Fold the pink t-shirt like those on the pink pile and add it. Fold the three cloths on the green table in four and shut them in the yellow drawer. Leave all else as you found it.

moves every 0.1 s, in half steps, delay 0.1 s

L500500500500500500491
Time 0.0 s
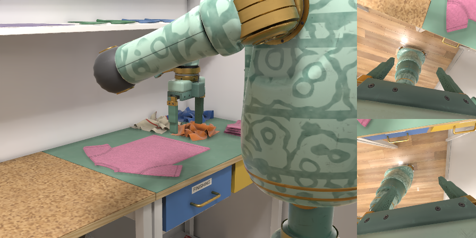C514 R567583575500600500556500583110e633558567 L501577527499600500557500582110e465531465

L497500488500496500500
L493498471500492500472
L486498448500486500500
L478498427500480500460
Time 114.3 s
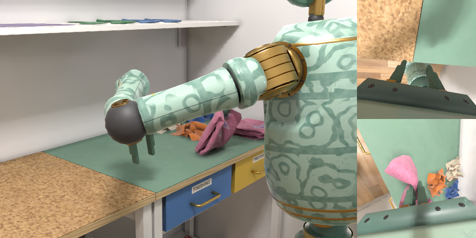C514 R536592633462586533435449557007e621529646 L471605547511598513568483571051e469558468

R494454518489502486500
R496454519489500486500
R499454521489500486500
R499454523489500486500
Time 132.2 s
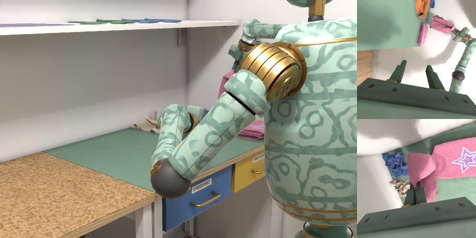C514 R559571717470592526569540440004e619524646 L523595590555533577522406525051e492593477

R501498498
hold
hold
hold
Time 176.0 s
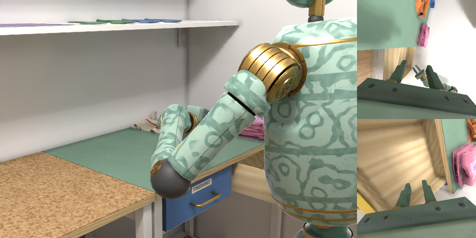C514 R623624637458583537449445566030e669511626 L523595590555533577522406525051e491593477

R434490524484510494500
R431488523484512494500
R434484518484516492500e436482532
R439480512481518490500e417466532
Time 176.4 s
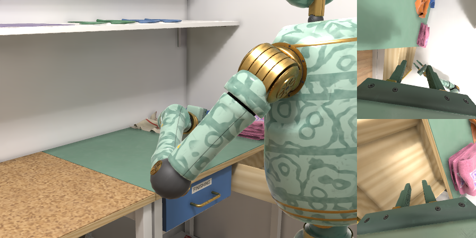C514 R608622642465589530452456576030e659508632 L523595590555533577522406525051e491593477

R437474505481520490500e399454526
R436468497481520490500
R436464489481520490500
R437462484481520490500e373434483
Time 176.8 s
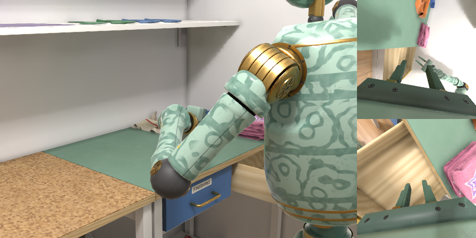C514 R595616643477595521461471588030e634496636 L523595590555533577522406525051e491593477

R449466483483518490500e391444473
R457470485488514493500e428460474
R462470486488512495500e469476483
R468472487488512495500e493486489
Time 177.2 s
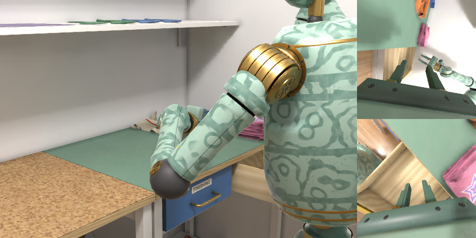C514 R584609639486598513471483594030e617487631 L523595590555533577522406525051e491593477

R474478486490510494500e501492494
R485488489493506498500
hold
hold
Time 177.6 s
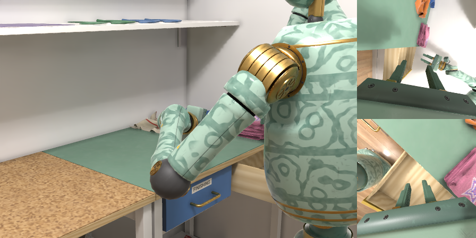C514 R579605637490599508476490597030e617486630 L523595590555533577522406525051e491593477

hold
hold
hold
R502498501
R505494505502504500500
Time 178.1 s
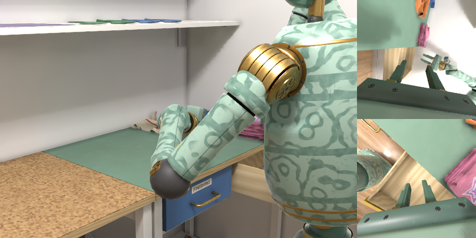C514 R579605637489599508476490597030e618486630 L523595590555533577522406525051e491593477

R510488514504508501500e516496498
R516482525505514503500e537496499
R525478535505520505500e551498498
R531474542507526504500e563498495
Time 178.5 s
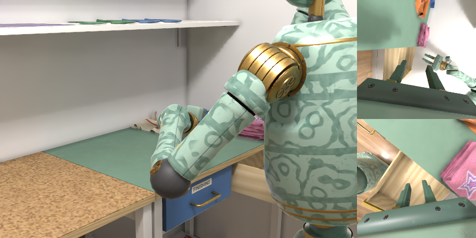C514 R582602641489599511484487598030e622485630 L523595590555533577522406525051e491593477

R535470545508530506500e574502493
R541470544508534506500e584508490
R546474538506536509500e590518489
R545480534503538512500e596530487
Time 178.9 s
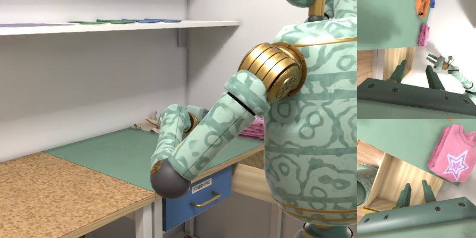C514 R591596652487597520512482598030e643487627 L523595590555533577522406525051e491593477

R541488527499540513500e596544489
R533498517497540513500e590560491
R523506509495536514500e585576494
R508512500491532514500e571584497
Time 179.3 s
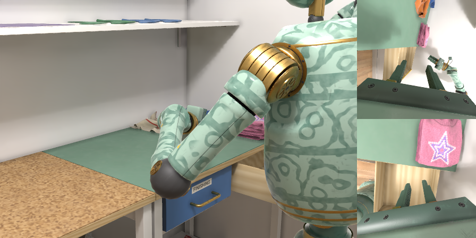C514 R598595656483596522541487590030e663500625 L523595590555533577522406525051e491593477

R490516492489528515500e554592503
R472520484489524515500e537600510
R454520478489518515500e516602517
R439514476489510513500e497598523
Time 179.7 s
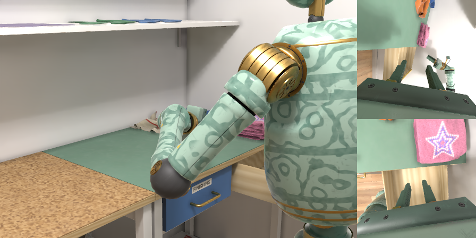C514 R593599653475595517558500582030e672521627 L523595590555533577522406525051e491593477

R428508474492504510500e478592530
R419500472496500509500e464584531
R417490470498498509500e452566532
R415480473501496506500e442550534
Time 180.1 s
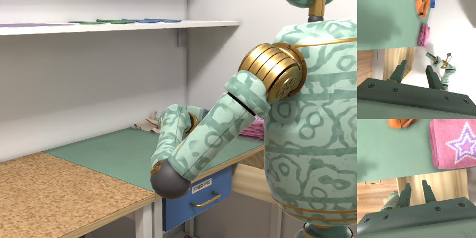C514 R578600648469594513558508581030e667536632 L523595590555533577522406525051e491593477

R420474474505492505500e436538532
R424472475507492504500e435530528
R433470479507492504500e440516525
R442468481509492502500e442508522
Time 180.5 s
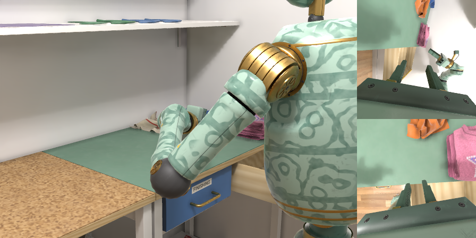C514 R561595642465593515554506584030e654545639 L523595590555533577522406525051e491593477

R451470485511492502500e451502518
R462474488509494502500e462496513
R473480490507496502500
R482486494504498501500
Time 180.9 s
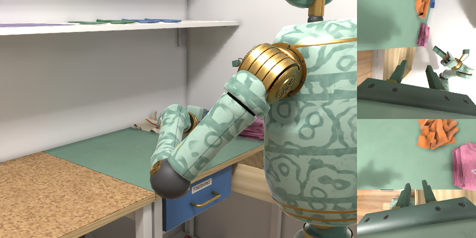C514 R551589639463591520549501587030e641545643 L523595590555533577522406525051e491593477

hold
R498498499
hold
hold
hold
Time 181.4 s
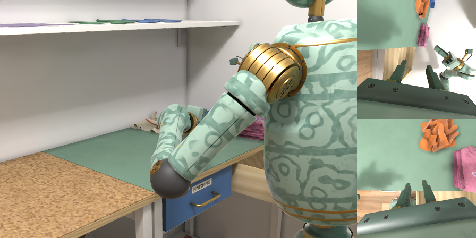C514 R550588639463591520549500587030e640546643 L523595590555533577522406525051e491593477

Re501514498
Re499534494
R502500500e494548491
Re493550489
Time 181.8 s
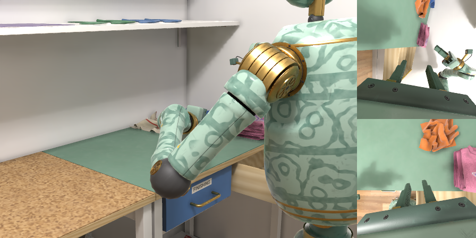C514 R550588639463591520549500587030e639552642 L523595590555533577522406525051e491593477

Re491552488
Re486556485
Re483560481
Re480562478
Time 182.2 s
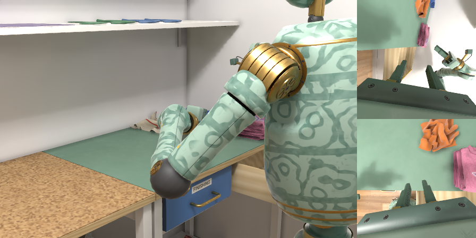C514 R550588639463591520549500587030e637564639 L523595590555533577522406525051e491593477

R501500498e475564473
R502502500e478550478
Re489524488
hold
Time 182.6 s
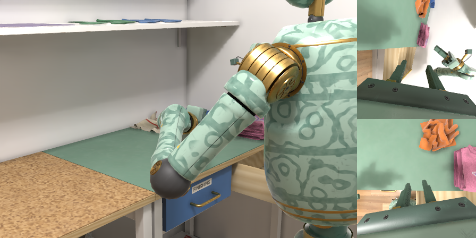C514 R550588639463591520549500587030e633574635 L523595590555533577522406525051e491593477

hold
hold
L497502505497500505500
L492506510493498512497
L487510515490496519500
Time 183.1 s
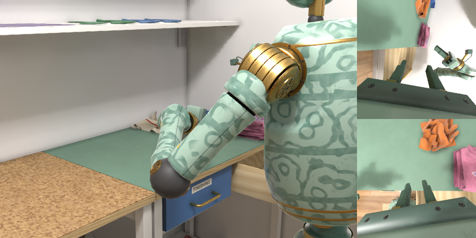C514 R550588639463591521549500587030e633574635 L522596591554536576525407527051e490592479

L484514520487496524500
L481516523486496526500
L481516523484496528496
L480514521484496528500
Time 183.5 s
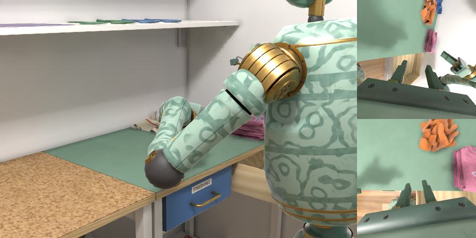C514 R550588639463591521549500587030e633574635 L519599595544552573540416536044e487588486

L480514521486496526500
L481514523486496526500
L483514523486496526496
L483514523486496526500
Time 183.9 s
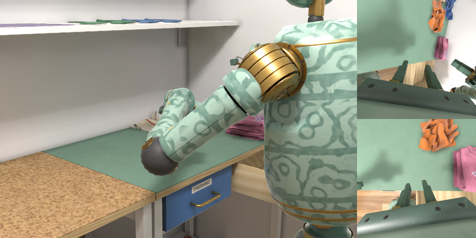C514 R550588639463591521549500587030e633574635 L514602601529567568554430546040e485583495

L480514521486494528500
L480512521486494528500
L483514523486496526496
L483514523486496526500
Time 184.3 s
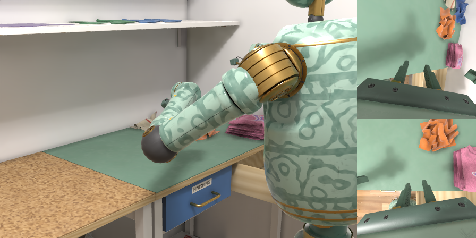C514 R550588639463591521549500587030e633574635 L510605606512579561565448555036e485579505

L482514521486496526500
L480514521486496526500
L481516523484494527497
L483516523484496527500
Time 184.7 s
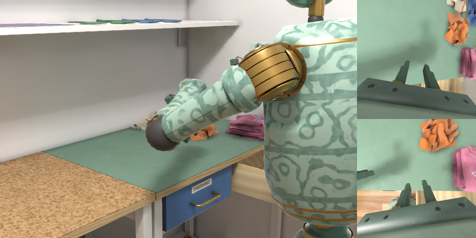C514 R550588639463591521549500587030e633574635 L506609611494585552571468562033e488575516

L483514523486496526500
L482514521488496528500
L482514521488496526497
L486510518489496521500
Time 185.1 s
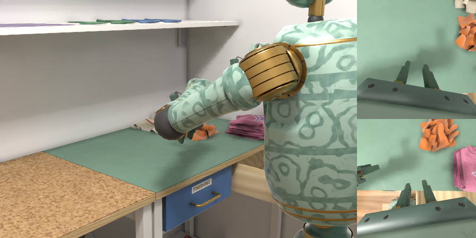C514 R550588639463591521549500587030e633574635 L502613616475587542574490567030e494571525

L491506513492498516500
L495502505
L498500500
hold
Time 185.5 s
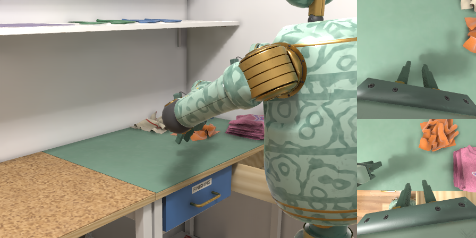C514 R550588639463591521549500587030e633574635 L500614618466587537573500568030e497570529

hold
hold
B502500497
B505500493
B509500488
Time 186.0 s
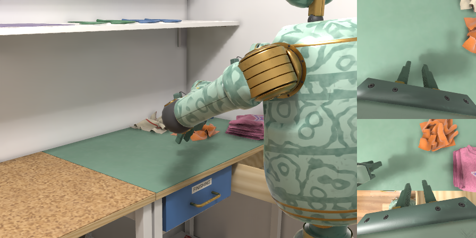C514 R550588640463591521549500587030e633574635 L500614619466587537574500568030e497570529

R500500500 L500500500 B512500483
B515499479
B518499476
B521499472
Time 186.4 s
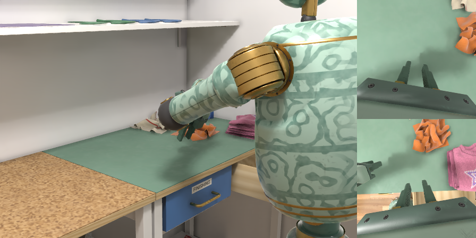C514 R554588647465591523555500584030e636574637 L503614630469587539578500563030e493570541

B523500469
B524500468
B525499467
B525498466
